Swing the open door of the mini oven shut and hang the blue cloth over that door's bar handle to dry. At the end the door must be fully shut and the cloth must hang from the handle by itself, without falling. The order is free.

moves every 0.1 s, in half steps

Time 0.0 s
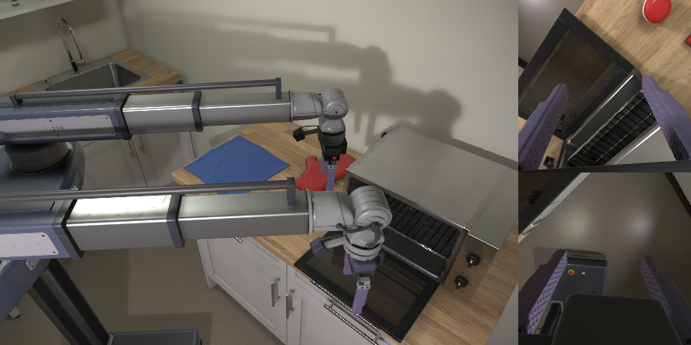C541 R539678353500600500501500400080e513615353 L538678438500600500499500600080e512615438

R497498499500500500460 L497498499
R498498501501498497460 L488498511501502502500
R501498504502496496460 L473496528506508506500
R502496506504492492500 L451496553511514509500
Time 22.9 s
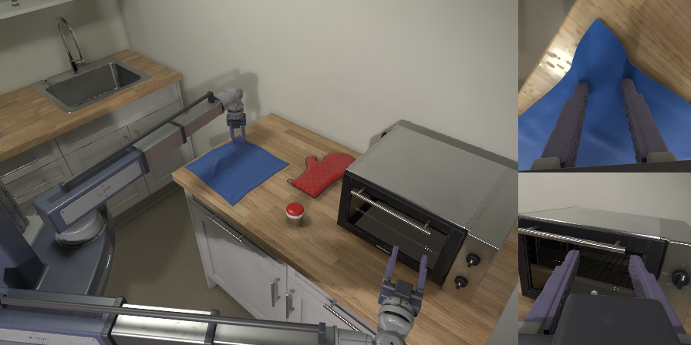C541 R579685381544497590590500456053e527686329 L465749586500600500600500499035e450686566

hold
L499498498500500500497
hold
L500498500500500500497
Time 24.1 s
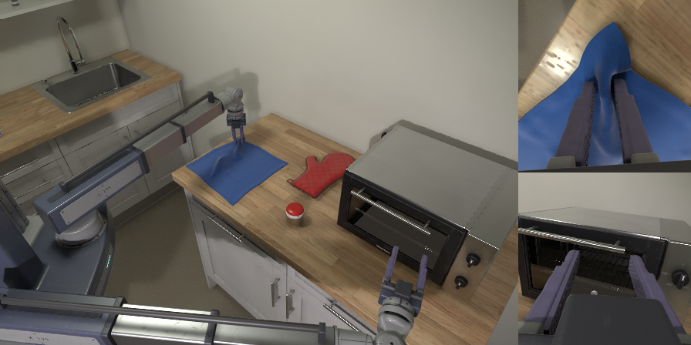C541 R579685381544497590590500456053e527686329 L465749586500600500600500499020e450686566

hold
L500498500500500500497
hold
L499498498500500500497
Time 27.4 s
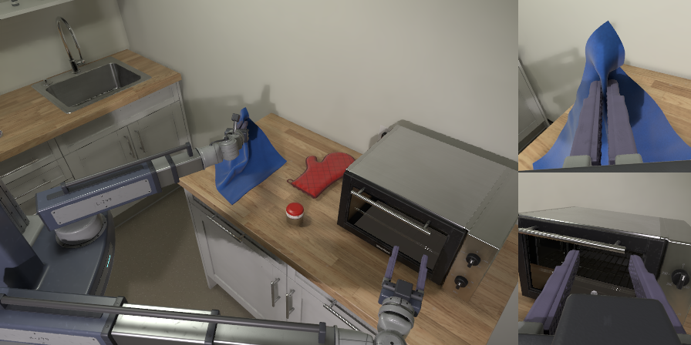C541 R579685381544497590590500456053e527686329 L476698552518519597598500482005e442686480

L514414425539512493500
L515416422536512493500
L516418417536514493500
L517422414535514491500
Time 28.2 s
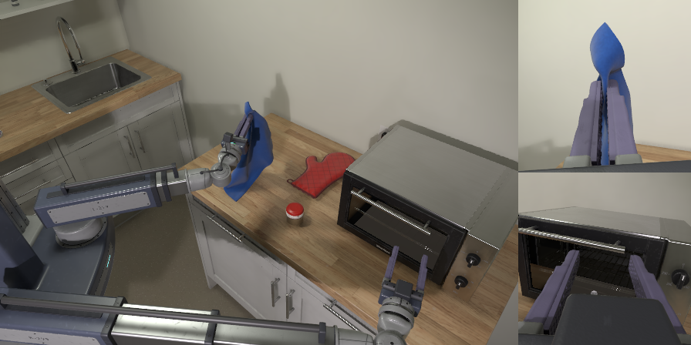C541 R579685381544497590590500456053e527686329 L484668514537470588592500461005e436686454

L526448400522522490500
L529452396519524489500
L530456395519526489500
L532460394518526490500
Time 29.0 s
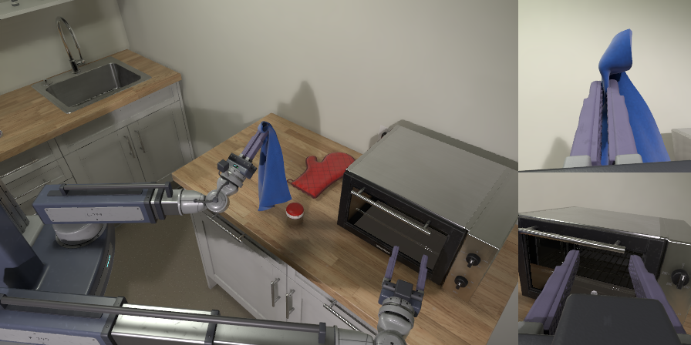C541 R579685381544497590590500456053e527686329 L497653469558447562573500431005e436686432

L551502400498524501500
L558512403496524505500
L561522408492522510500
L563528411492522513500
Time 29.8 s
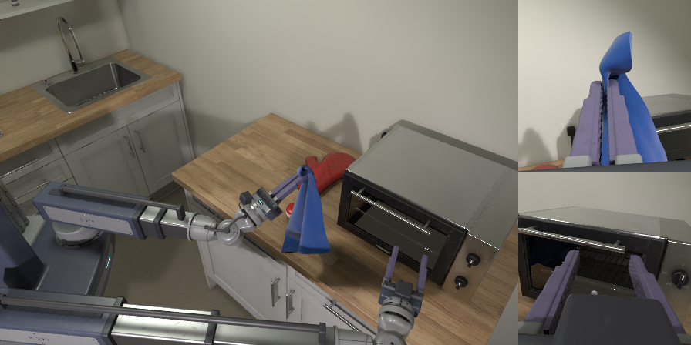C541 R580685381544497590590500456053e527686329 L523664429582464545548500412005e448686408

L564556423488518525500
L559562424486516526500
L554570427484516530500
L552576434486514533500
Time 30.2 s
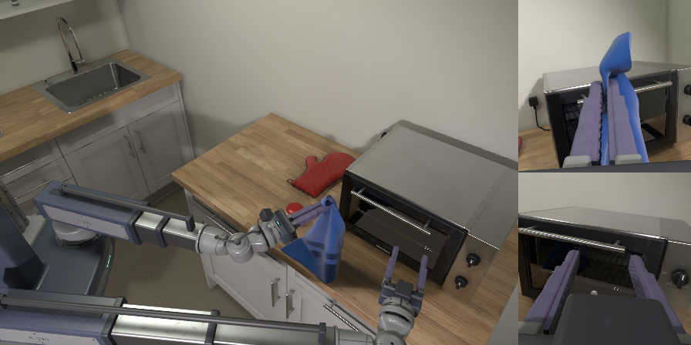C541 R580685381544497590590500456053e527686329 L536677413592485537538500407005e455686398

L556580450488512535500
L560582467486512536500
R498498501 L568582486486510536500
L575582500489508537500
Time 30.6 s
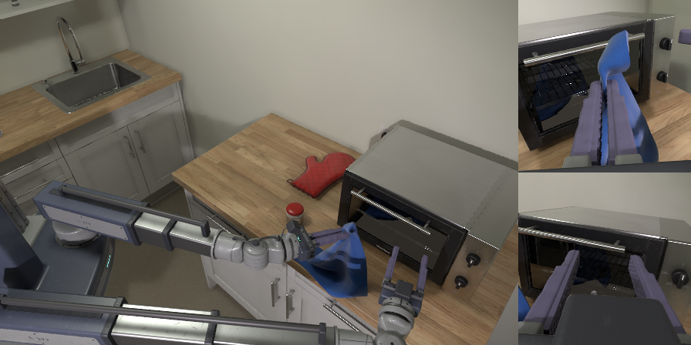C541 R579685381544497590590500456053e527686329 L549694405595512530530500405005e466686394

L579580514489506537500
L578572522489504534500
L563556525491504526500
L542536522493502519500
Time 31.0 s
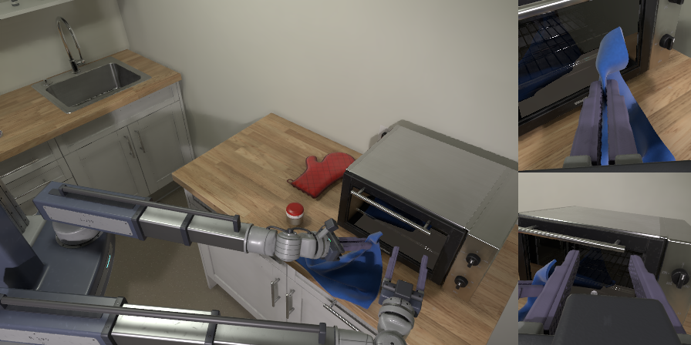C541 R580685381544497590590500456053e527686329 L566709408590536525527500404005e485686399

L519516514
L503504505
hold
hold
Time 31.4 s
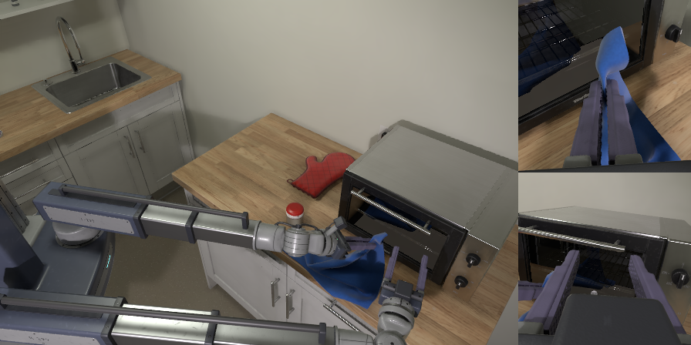C541 R580685381544497590590500456053e527686329 L568712410588540525527500404005e489686400

hold
hold
L498496501
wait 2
R497496509 L509498513
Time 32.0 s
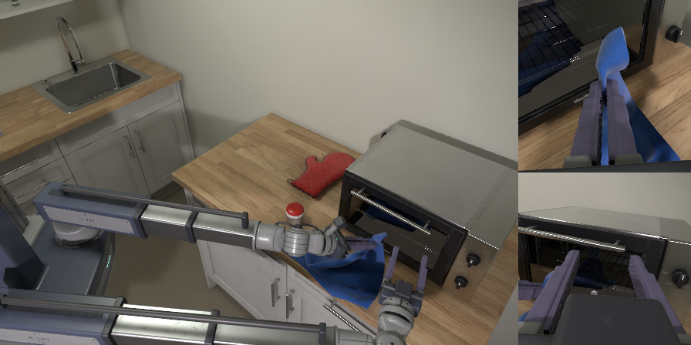C541 R580685381544497590590500456053e527686329 L569712410588540525527500404005e489686401

R495496521 L520498525500502500500
R492498532 L533498538
R493498539 L540496545
R492498542 L543490548501500497500
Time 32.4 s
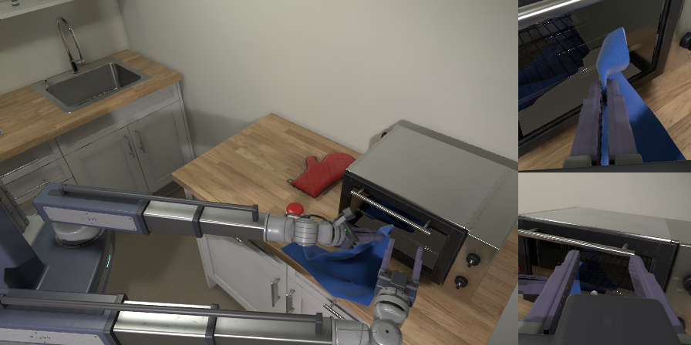C541 R579685388544497590590500456053e526686334 L576712418588540524527500404005e495686407

R492498542 L539482544502500492500
R490498543 L529464531504502485500
R490496543 L515450519507500478500
R491496540 L504446509508500476500
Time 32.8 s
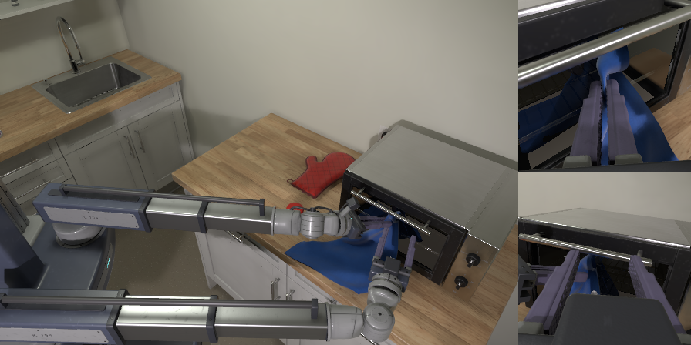C541 R577685397544497590590500456053e525686342 L582705424592529526527500404005e500686412

R491498540 L501450504507500478500
R492498534 L499462503505500482500
R494498523 L500472500504500488500
R496498512 L499482498
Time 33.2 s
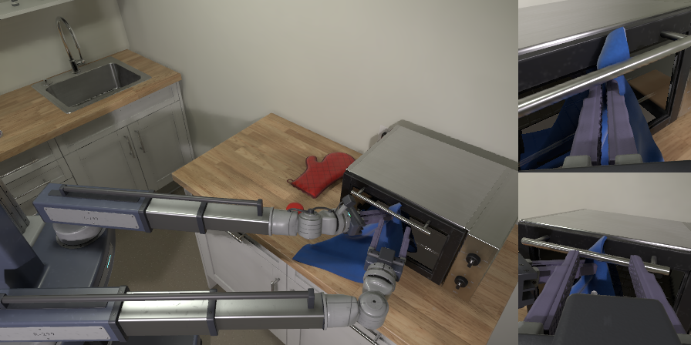C541 R577685403544497590590500456053e524687348 L583698424595518526527500404005e498687412

hold
hold
hold
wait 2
R496496501
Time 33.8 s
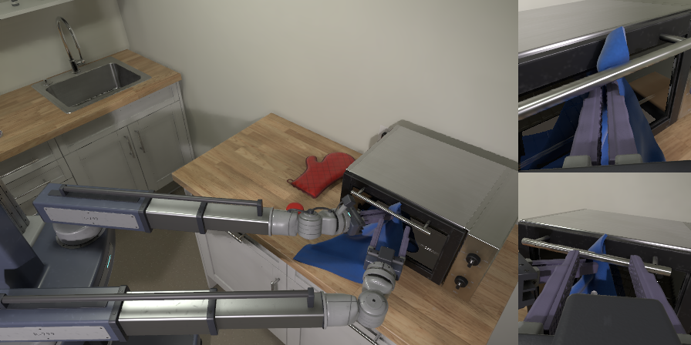C541 R576685404544497590590500456053e524687348 L582698424595517526527500404005e498687412

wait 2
R498496501
hold
R499496503
R506498515
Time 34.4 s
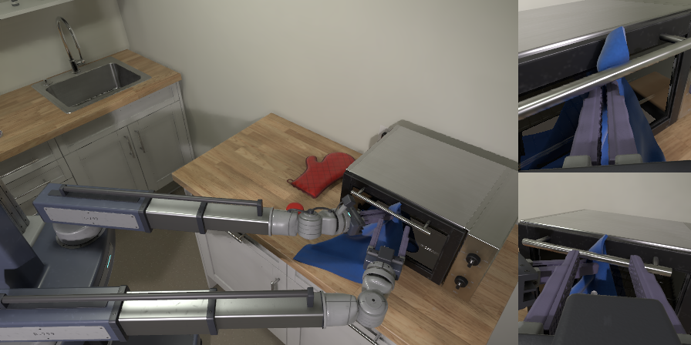C541 R576685404544497590590500456053e524687348 L582698424595517527527500404005e498687412

R513500530497500499500
R520500540
R520500544498502501500
R519500543
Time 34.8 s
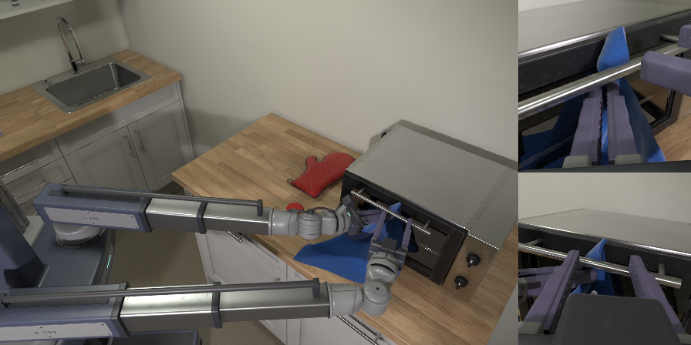C541 R581686412545498590590500455053e527687355 L582698424595517527527500404005e498687412

R516498538498500501500
R515498536
R512496533
R508496523
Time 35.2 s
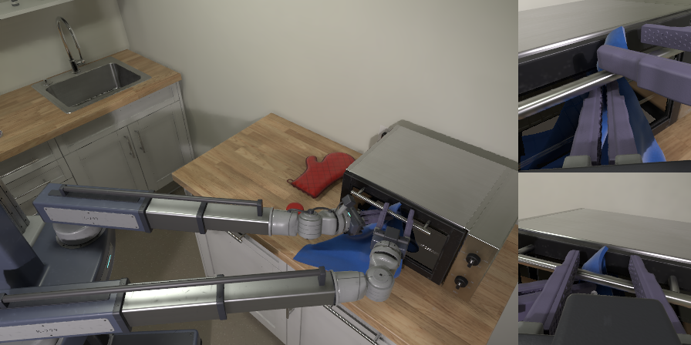C541 R584686419544498590590500456053e531687362 L582698424595517527527500404005e498687412

R506496515
L497496499
hold
hold
R497496499500500500460
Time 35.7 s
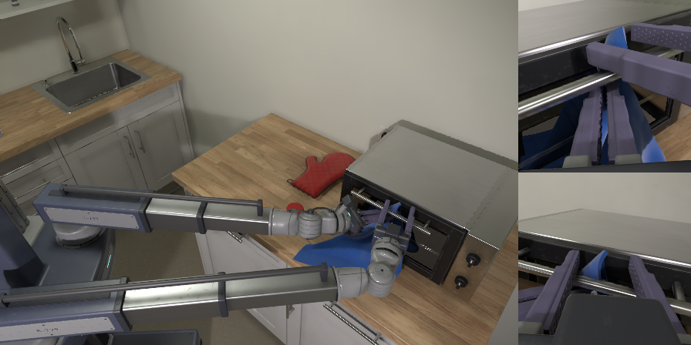C541 R585686421545498590590500455053e532687364 L582698424595517526527500404005e498687412

R497496499500500500460
R498496501500500500460
R498496501500500500460
R497496499499500498462
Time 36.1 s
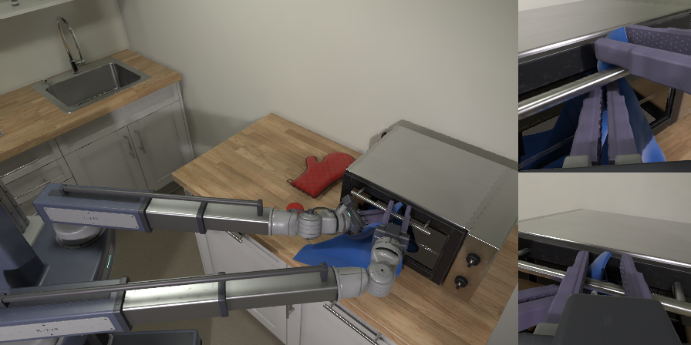C541 R585686421545498590590500455029e532687364 L582698424595517526527500404005e498687412

R497496499
hold
hold
hold
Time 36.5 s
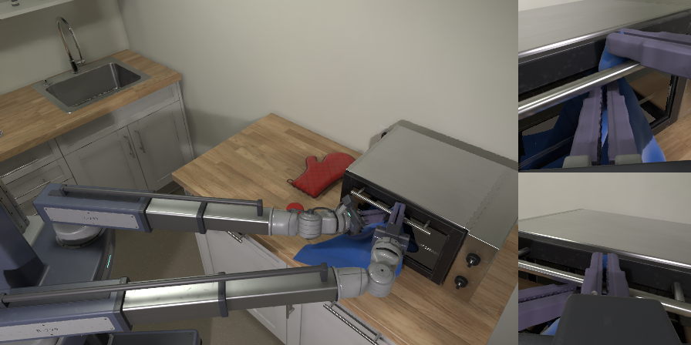C541 R585686421545498590590499455003e532687364 L582698424595517526527500404005e498687412

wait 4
R498496501
R499496503
R502496503
R503496505
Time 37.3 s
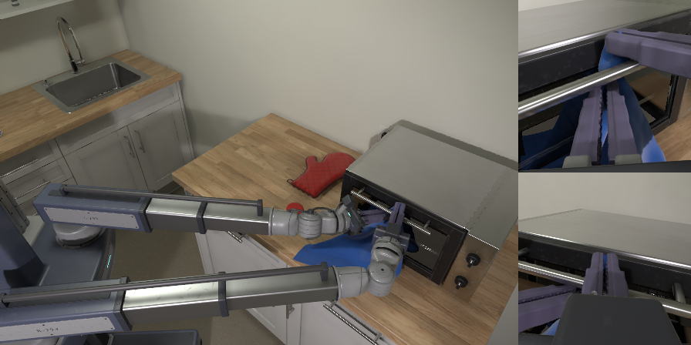C541 R586686422544498590590499455003e533687364 L582698424595517526527500404005e498687412

R503496505
R501496504
hold
hold
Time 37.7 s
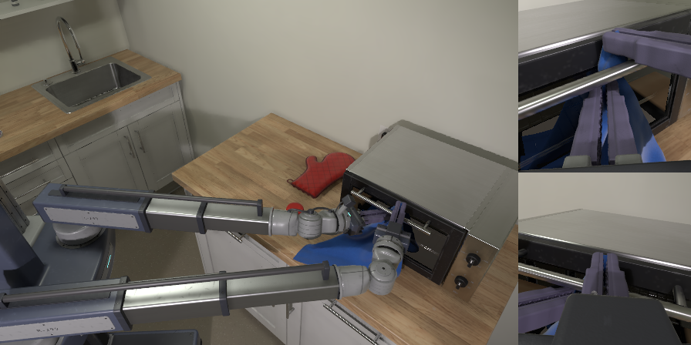C541 R586686423544498590590499456003e534687365 L582698424595517526527500404005e498687412

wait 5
L497496499500500500540
L497496499500500500540
R498496501 L497496499498502501540
L498496501498502501539
R498496501 L497496502500500500500
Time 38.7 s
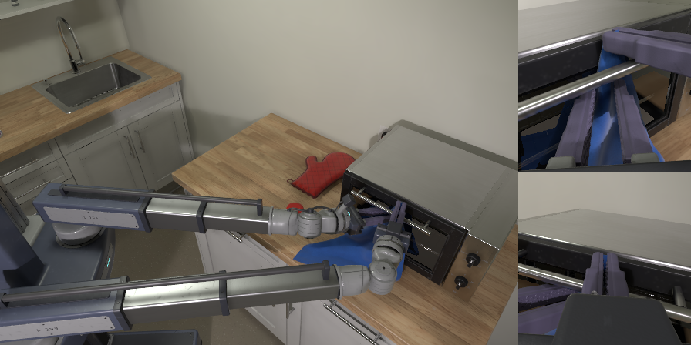C541 R587686423545499590590499455003e534686365 L582698424595518526526500403025e498686412

hold
hold
hold
hold
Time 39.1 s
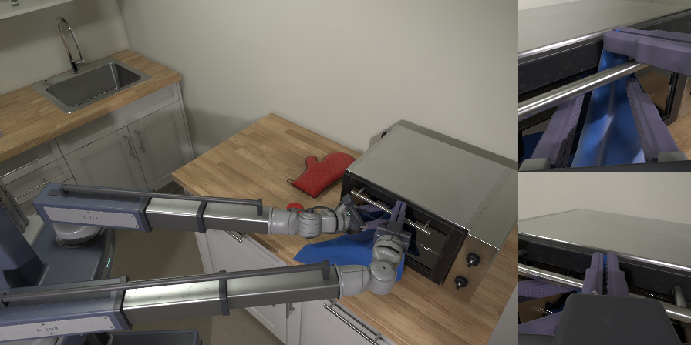C541 R587686423545499590590499455003e534686365 L582698424595518526526500404046e498686412

hold
L489496498
L473496492
R497488499504500499500 L448496487
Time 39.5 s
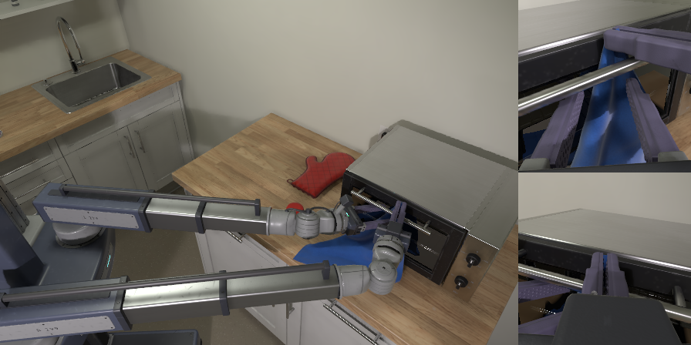C541 R587686423545499590590499455003e534686365 L580698424595518526526500404046e496686412

R492472496512500497500 L424496488500498500500
R484450487519500492500 L411494497501496497500
R475432478527500486500 L407492510501494497500
R470420470533500485500 L409492518501494497500
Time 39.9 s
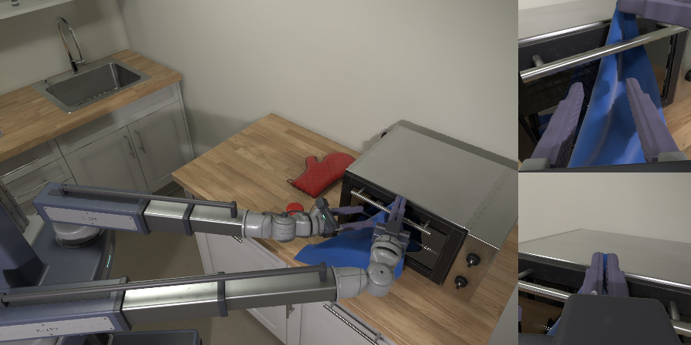C541 R584677420544485589590500455003e531686363 L563697424594517529529500404046e479686411

R468416466535500484500 L411492522501492497500
R459424458533500485500 L409492523501492497500
R445440443525500488500 L409492523501492497500
R434462431516500492500 L418492522501494497500
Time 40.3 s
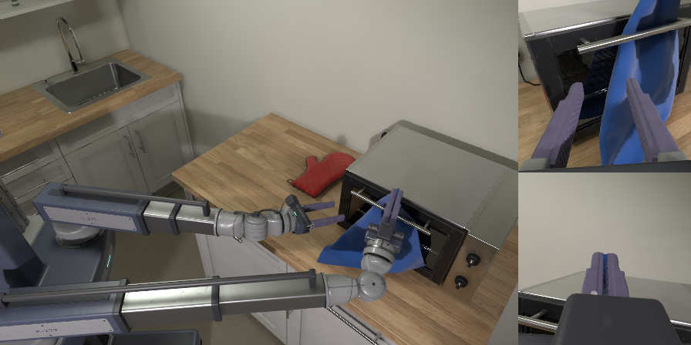C541 R575663411541462583590500455003e524686358 L544696429593515534534500406046e461686413

R428484426 L438494515501494497500
R428502426498500501500 L462496511
R429514427492500503500
R439532438485498506500 L497498502
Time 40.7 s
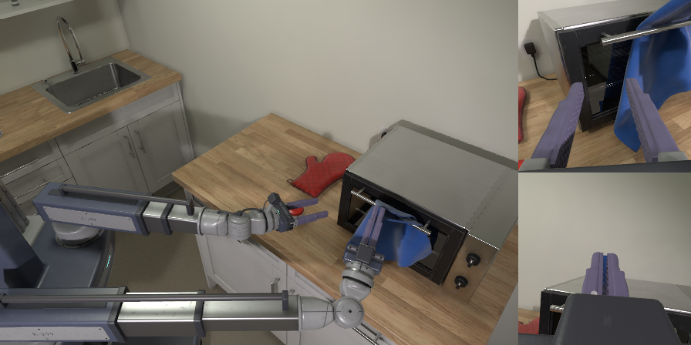C541 R560663395542462583589500455003e509686345 L535695431592514536536500407046e453686414

R454554454476498511500
R470572470470500516500
R478578479465500516500
R483580485465500516500
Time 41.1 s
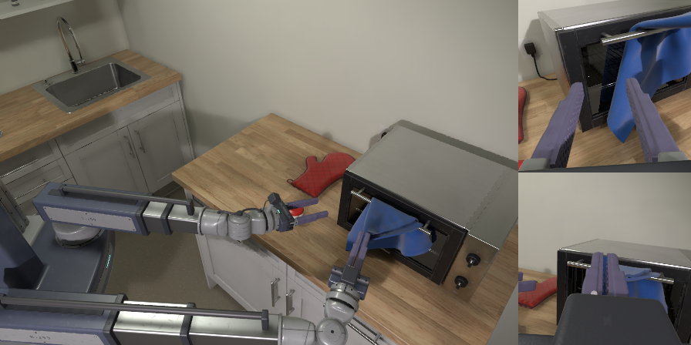C541 R552676388544484588590500455003e500686335 L535695431592514536536500407046e453686414

R488582489465500516500
R494582494465500516500
R500582500465500516500
R504582507465500516500
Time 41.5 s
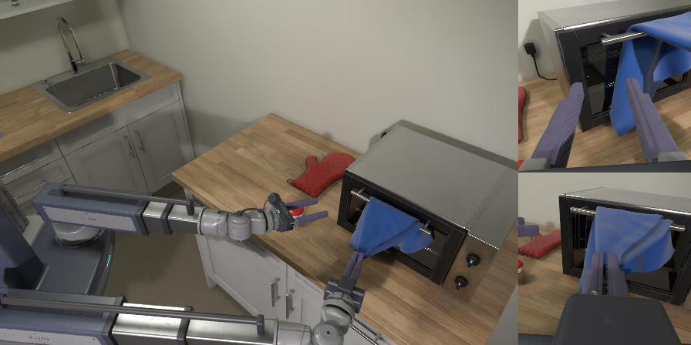C541 R551693386544511589589500455003e498686334 L535695431592514536536500407046e453686414

R508580512465500516500
R513578515465500516500
R514576517465500516500
R517574522465500516500
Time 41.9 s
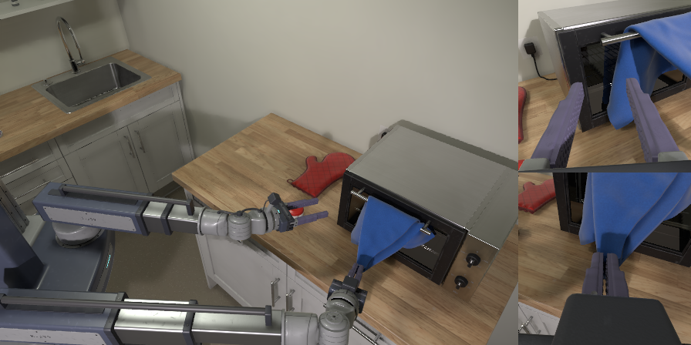C541 R554710389541538583589500455003e503686339 L535695431592514536536500407046e453686414

R522572526465500516500
R531570532465500516500
R538566542465500516500
R539556544471500515500
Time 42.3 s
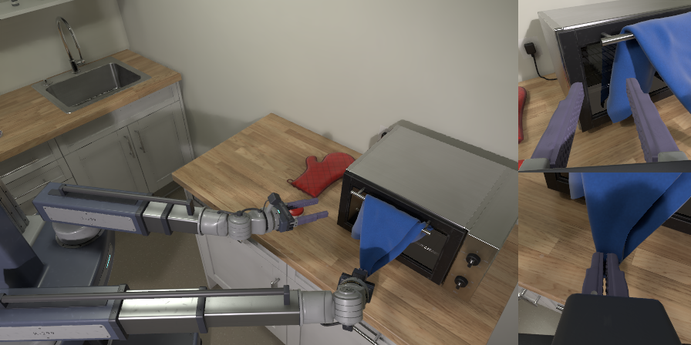C541 R560725396535562571590500455003e513686352 L535695431592514536537500407046e453686414

R535540537478500510500
R524522525486500507500
R509508513
hold
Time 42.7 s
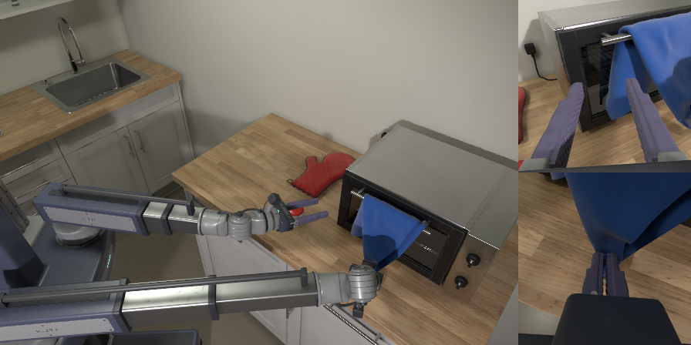C541 R566731402531571563589500455003e522687361 L535695431592514536536500407046e453687414

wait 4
R498498501500500500540
R498498501500500500540
R500498500500500500540
R499498498500500500540
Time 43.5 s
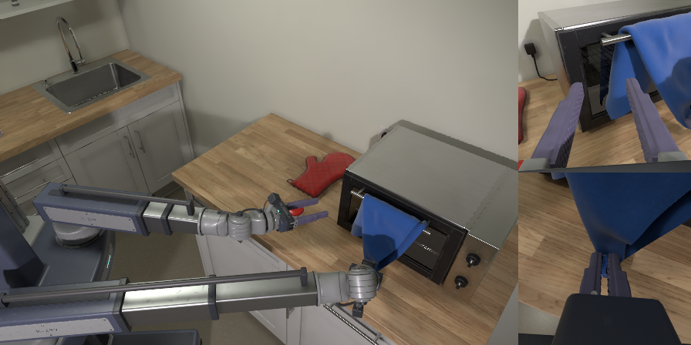C541 R566731402531571563589500455010e521687361 L535695431592514536536500407046e453687414

R499498498500500500540
R497496499500500500540
R498496501500500500537
hold
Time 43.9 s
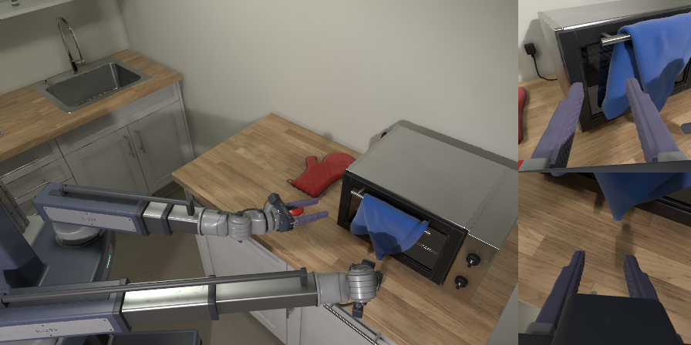C541 R566731402531571563589500455046e521687361 L535695431592514536536500407046e453687414

hold
hold
hold
hold
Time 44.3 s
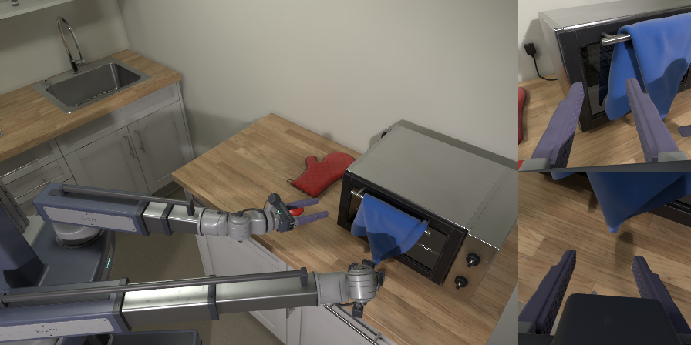C541 R566731402531571563589501455061e521687361 L535695431592514536536500407046e453687414

hold
hold
R499498498
R489496488
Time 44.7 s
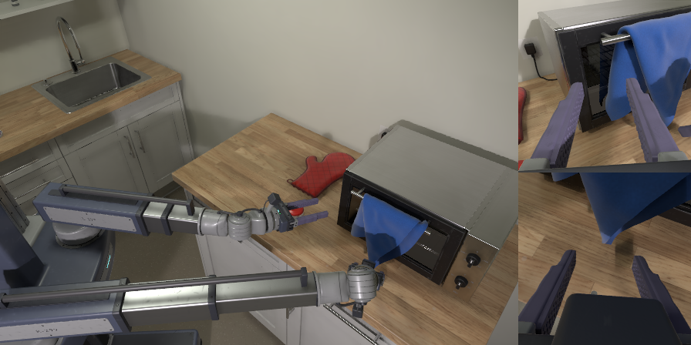C541 R566731402531571563589500455061e521687361 L535695431592514536536500407046e453687414

R479496473
R475492452501500497500
R476488432503500498500
R479484422508500497500
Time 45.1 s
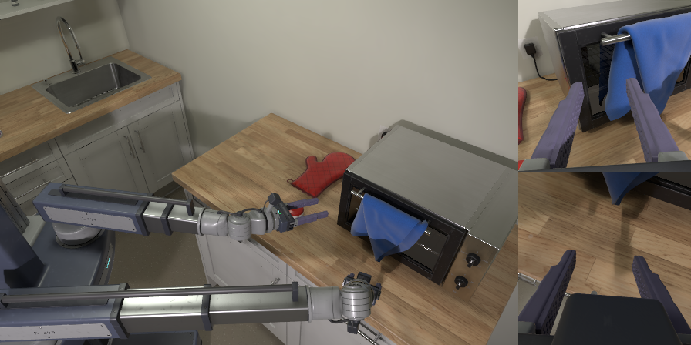C541 R561730390532569565589500455061e516687352 L535695431592514536536500407046e453687414

R485478421511500495500
R491478434510500493500
R495482450507500496500
R499488474
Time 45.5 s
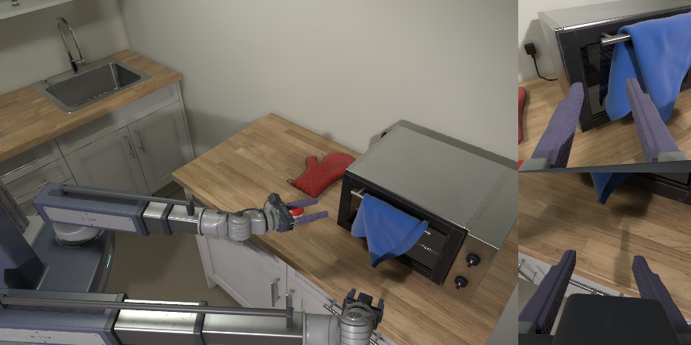C541 R559727377535563569589500455061e512687337 L535695431592514536536500407046e453687414

R499494491502500499500
hold
hold
hold
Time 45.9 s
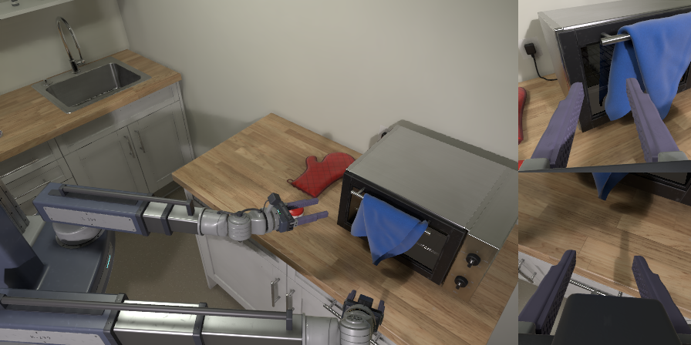C541 R559726377535563569589500455061e512687336 L535695431592514536536500407046e453687414

hold
hold
hold
hold
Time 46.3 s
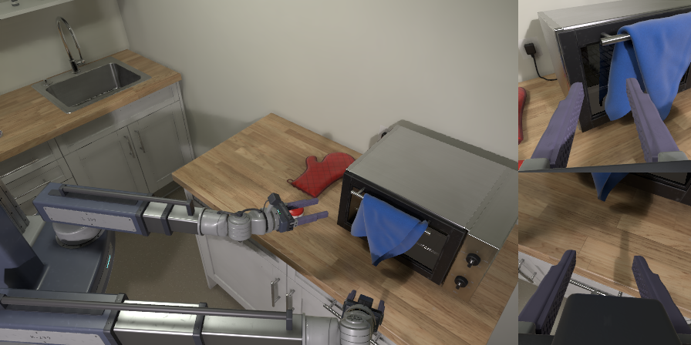C541 R559726377535563569589500455061e512687336 L535695431592514536536500407046e453687414

hold
hold
hold
hold
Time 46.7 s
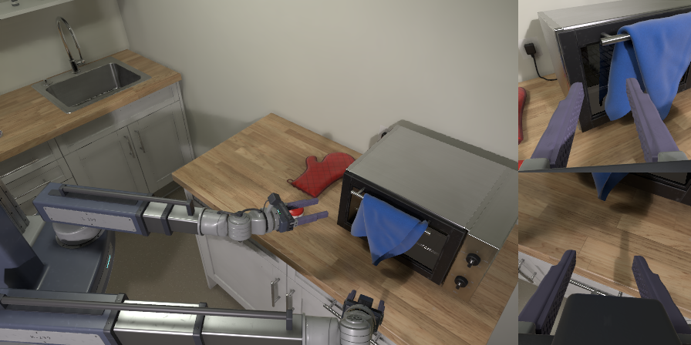C541 R559726377535563569589500455061e512687336 L535695431592514536536500407046e453687414

hold
hold
hold
hold
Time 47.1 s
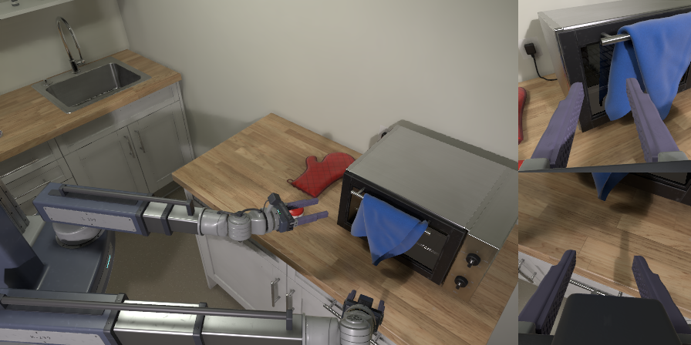C541 R559726377535563569589500455061e512687336 L535695431592514536536500407046e453687414

done
